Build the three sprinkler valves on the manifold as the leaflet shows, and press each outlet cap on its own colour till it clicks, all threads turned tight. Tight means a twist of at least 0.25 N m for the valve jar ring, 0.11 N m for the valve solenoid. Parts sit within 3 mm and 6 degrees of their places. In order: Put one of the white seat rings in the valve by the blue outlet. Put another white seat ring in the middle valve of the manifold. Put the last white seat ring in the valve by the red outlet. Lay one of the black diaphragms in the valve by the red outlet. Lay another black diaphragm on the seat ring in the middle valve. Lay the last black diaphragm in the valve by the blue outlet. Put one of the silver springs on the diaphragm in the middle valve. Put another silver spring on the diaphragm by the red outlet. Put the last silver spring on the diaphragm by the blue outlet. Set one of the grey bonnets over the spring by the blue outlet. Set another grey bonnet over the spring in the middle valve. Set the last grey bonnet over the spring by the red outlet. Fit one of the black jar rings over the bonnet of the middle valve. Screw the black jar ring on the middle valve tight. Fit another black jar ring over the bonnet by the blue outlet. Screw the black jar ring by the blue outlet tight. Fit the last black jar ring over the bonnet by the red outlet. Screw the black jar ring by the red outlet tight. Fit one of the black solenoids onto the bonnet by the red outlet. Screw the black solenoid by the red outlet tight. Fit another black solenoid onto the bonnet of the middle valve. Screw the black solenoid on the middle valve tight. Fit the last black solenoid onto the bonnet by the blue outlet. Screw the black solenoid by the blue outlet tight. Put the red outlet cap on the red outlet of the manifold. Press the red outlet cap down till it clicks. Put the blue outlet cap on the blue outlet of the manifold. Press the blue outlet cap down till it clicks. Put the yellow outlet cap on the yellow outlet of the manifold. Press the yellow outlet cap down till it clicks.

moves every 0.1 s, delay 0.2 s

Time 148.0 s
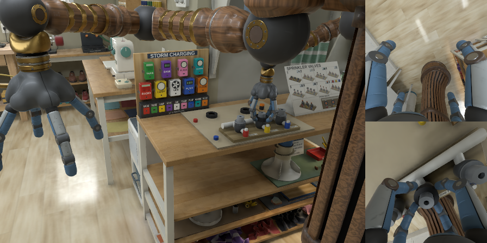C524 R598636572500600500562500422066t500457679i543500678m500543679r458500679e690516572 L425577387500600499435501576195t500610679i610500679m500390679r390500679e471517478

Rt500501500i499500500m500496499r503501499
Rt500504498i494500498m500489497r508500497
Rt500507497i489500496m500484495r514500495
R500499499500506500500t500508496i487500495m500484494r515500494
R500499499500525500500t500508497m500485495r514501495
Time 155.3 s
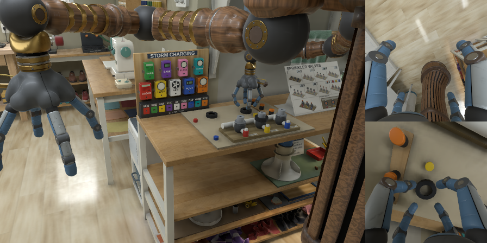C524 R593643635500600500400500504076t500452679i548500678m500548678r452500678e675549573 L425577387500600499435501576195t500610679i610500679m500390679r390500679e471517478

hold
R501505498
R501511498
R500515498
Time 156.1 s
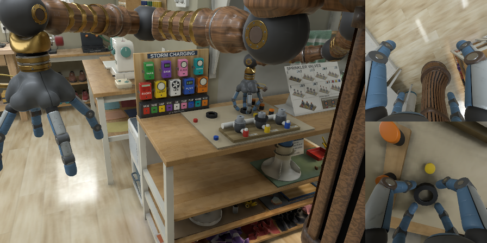C524 R594650635500600499400500504075t500453679i547500678m500547678r453500678e674553573 L425577387500600499435501576195t500610679i610500679m500390679r390500679e471517478

Rt500505500i496500500m500496500r504500500
Rr504500500
R500499499t500505500i496500500m500496500r504500500
Rt500499500m500501500r499500500
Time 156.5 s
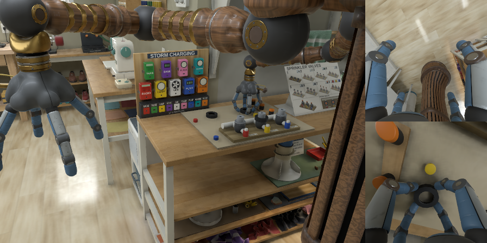C524 R594651635500600500400500504065t500459679i543500678m500544678r457500678e673554572 L425577387500600499435501576195t500610679i610500679m500390679r390500679e471517478

Rt500501500i500501500m500499500r501500500
Rt500505498i495500498m500494498r506500498
R500496498t500509497i491500497m500488497r512500496
R500491498500498500500t500510496i488500495m500486495r514500495
R502485497501489500500e502488504
R504480493501477500500
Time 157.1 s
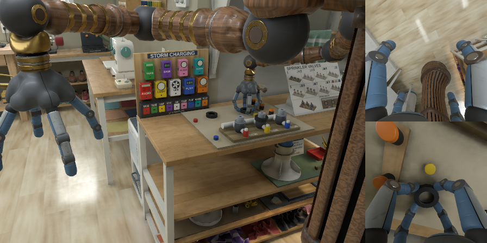C524 R593651635500600500400500504061t500461679i541500678m500542678r459500678e673554572 L425577387500600499435501576195t500610679i610500679m500390679r390500679e471517478

R509476485500467500500
R514475477499460500500e522480497
R520474469499457500500e529477493
R523473464500456500500e533477489
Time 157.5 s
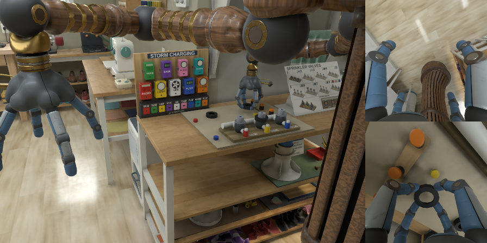C524 R596642630500600501407500464060t500462678i540500678m500541678r460500678e679548572 L425577387500600499435501576195t500610679i610500679m500390679r390500679e471517478

R525475461500456500500e534477486
R526477459499456500500e533478484
R526479458499456500500e531477483
R526481458499456499500e531477481
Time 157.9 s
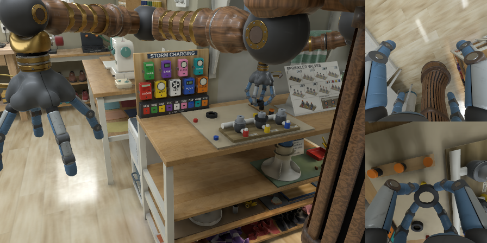C524 R607631615500600502450501413060t500462678i540500678m500541678r460500678e695537567 L425576387500600500435501576195t500610679i610500679m500390679r390500679e471517478

R527484458499456499500e528479480
R527487458499456500500e526477479
R523492464499457500500
R519496470499458499500
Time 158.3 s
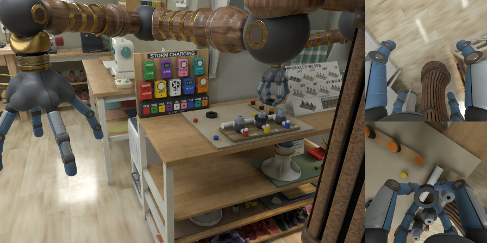C524 R617624599500600501508501400060t500462678i540500678m500541678r460500678e710526557 L425577387500600500435501576195t500610679i610500679m500390679r390500679e471517478

R513499479499462499500
R508501486499468500500
R504501492499478500500
R503500495499487500500
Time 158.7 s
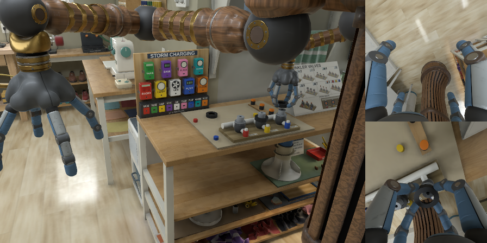C524 R626622585500600501570501429060t500462678i540500678m500541678r460500678e719518550 L425577387500600500435501576195t500610679i610500679m500390679r390500679e471517478

R501499497499494500500
hold
hold
hold
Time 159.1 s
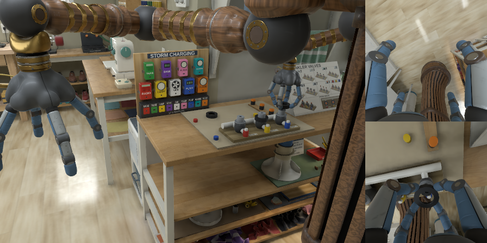C524 R627623584500600500582500443060t500462678i540500678m500541678r460500678e720517549 L425577387500600499435501576195t500610679i610500679m500390679r390500679e471517478

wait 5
R499504499i489500497m498487496
R499510499
R499513500
R500513500501499500500
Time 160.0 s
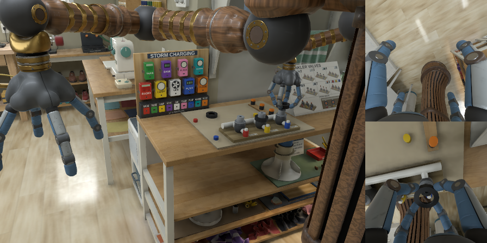C524 R627624584500600499582500443060t500462678i540500678m500541678r460500678e719517549 L425577387500600500435501576195t500610679i610500679m500390679r390500679e471517478

R500513498
R500512498
R500510499
R500508499
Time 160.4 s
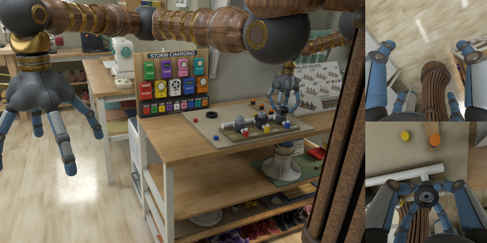C524 R627630584500600500582500443060t500462678i540500678m499541679r460500678e718521550 L425577387500600499435501576195t500610679i610500679m500390679r390500679e471517478

R500505499
R500502498
R500501498
hold
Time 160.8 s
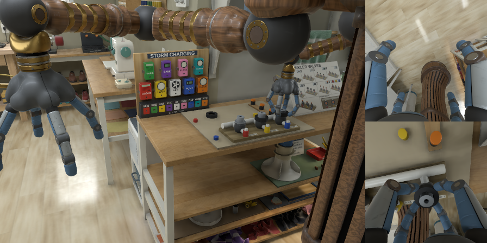C524 R627634584500600500582500443060t500462678i540500678m499542679r460500678e718524550 L425577387500600499435501576195t500610679i610500679m500390679r390500679e471517478

hold
R500501499500521500500t500508497m500487495
R500501499500542500500
R499501498500549501500e503521493
R499501498500549501500
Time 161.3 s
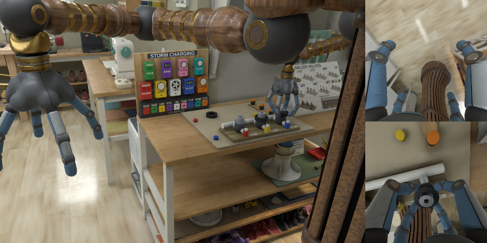C524 R627634584500600500580500440060t500462678i540500678m500542678r460500678e718526550 L425577387500600500435501576195t500610679i610500679m500390679r390500679e471517478

R499501498500549500500
R499501498500549500500
R499501498500549500500
R499501498500549500500i488502496m497487496r511500496
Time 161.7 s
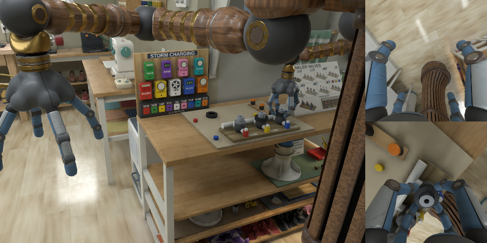C524 R627634584500600500509500400060t500462678i540499678m501541678r461500678e720535546 L425577387500600499435501576195t500610679i610500679m500390679r390500679e471517478

R499501498501550501500
R498501498501551501500
R498501499500551500500
R498501499500551500500
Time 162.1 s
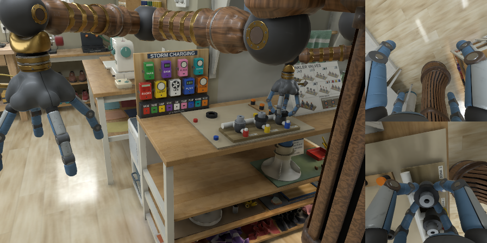C524 R628634584500600500438500421060t500461679i540499678m501541678r461500678e721546541 L425577387500600499435501576195t500610679i610500679m500390679r390500679e471517478

R498501499500551500500
R498501499500550500500
R498501499501550500500
R498501499501551500500
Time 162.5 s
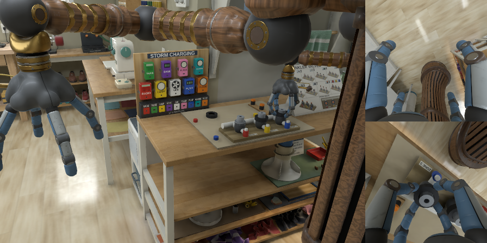C524 R628634584501600500402500478060t500461679i540499678m500540678r461499678e719559535 L425577387500600500435501576195t500610679i610500679m500390679r390500679e471517478

R498501500501552500500m498489496
R498501500501553500500e485532487
R499501500501553500500
R499501500500553500500
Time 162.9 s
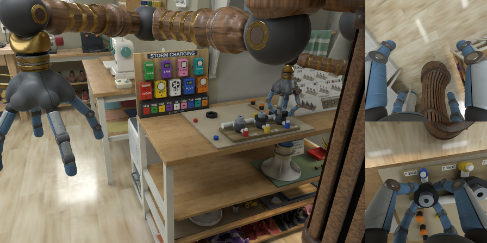C524 R627634584501600500421501561060t500460679i540499678m500540678r460498678e715573529 L425577387500600500435501576195t500610679i610500679m500390679r390500679e471517478

R499501500500554500500
R499501500501555500500e475533485
R499501500501554499500
R499501500501551499500
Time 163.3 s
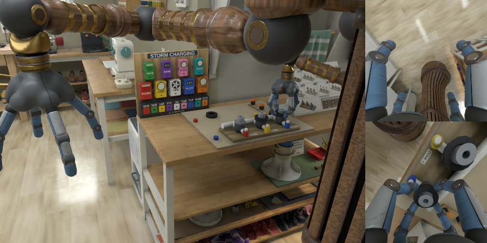C524 R627635584500600499480501598060t500460679i539499678m499540678r460498678e707588521 L425577387500600500435501576195t500610679i610500679m500390679r390500679e471517478

R499501500500549500500t500510496i491501496m501489496r513503495e476523489
R499501500500547500500e488510496
R500501499501547499500e496503500
R500501500501543500500t500506498i493500498m501491497r509501497e499500501
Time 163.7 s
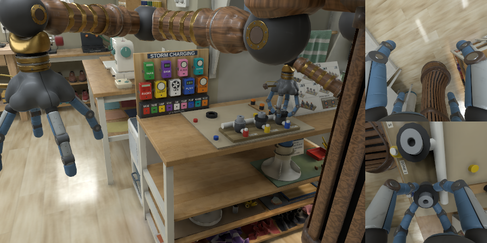C524 R627635584500600499564501577060t500461679i539500678m498541678r459499678e696601515 L425577387500600500435501576195t500610679i610500679m500390679r390500679e471517478

R500500500500526500500t500501500i497500500m499497500r502500500e502497503
R500500500500508500500t500499500i500500501m499500500r499499500e509491507
R500501500500490500500t500498500i501500500m499501500r498499500e518481511
R500501499500476501500t500498500i502500500m500501500r498499500
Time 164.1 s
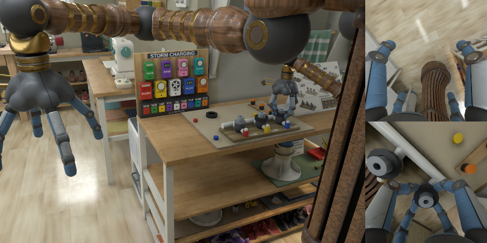C524 R627635584500600500595500530061t500461678i540500678m499542678r459500678e696601515 L425577387500600500435501576195t500610679i610500679m500390679r390500679e471517478

R500500499500471501500t500497500i502500500m500502500r498500500e517480511
R501498499500468500500t500496500i503500500m501503500r497501500
R501498499500459500500r497501500
R500499499500450501500t500497500i503500500m501501500r498500500e521467517
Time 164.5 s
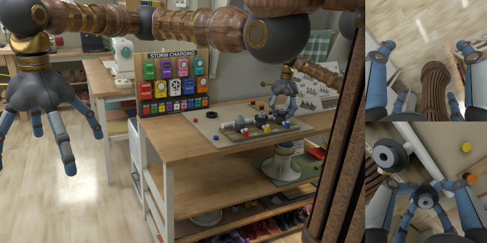C524 R627635584500600500583500555066t500459679i542500678m498544679r456499679e703593519 L425577387500600499435501576195t500610679i610500679m500390679r390500679e471517478

R500499499500447501500t500498500r499500500
R501498499500447501500t500498500i502500500m501500500
R501498499499448500500i502500500r500501500
R500498499499448500500m501501500e511466519
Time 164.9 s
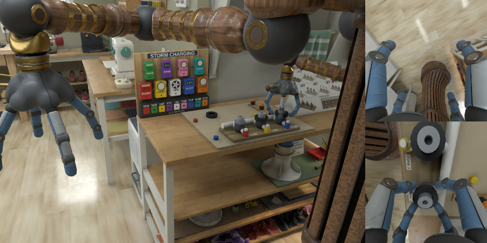C524 R627635584501600500535500594072t500455679i544500678m499546679r453499679e712579526 L425577387500600500435501576195t500610679i610500679m500390679r390500679e471517478

R500499499500448500500
R500499499500449501500
R500498498500450501500
R500498499500451500500e505470515
